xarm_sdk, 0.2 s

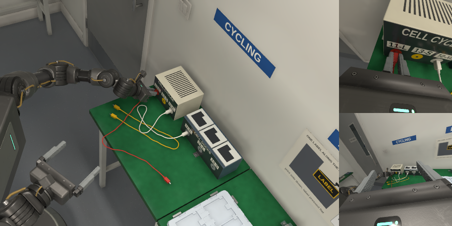R 391 -84 554, 52 85 -7, 85 -52 -4, 110. L 595 609 50, 66 48 -57, 58 -81 -1, 13. Base. Camera 529 -609 1486, 8 61 -79, 99 5 14
right.set_servo_cartesian([390.7, -84.2, 554.0, -147.6, -85.4, 26.4])
right.set_gripper_position(850)
left.set_servo_cartesian([595.2, 609.2, 49.9, -179.1, -54.9, 35.0])
left.set_gripper_position(98)
base.move(0.0, 0.0, 0.0)

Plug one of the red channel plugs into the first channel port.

right.set_servo_cartesian([393.6, -82.7, 553.1, -147.6, -85.3, 26.4])
left.set_servo_cartesian([608.3, 619.2, 50.2, -179.6, -55.6, 35.4])
left.set_gripper_position(0)
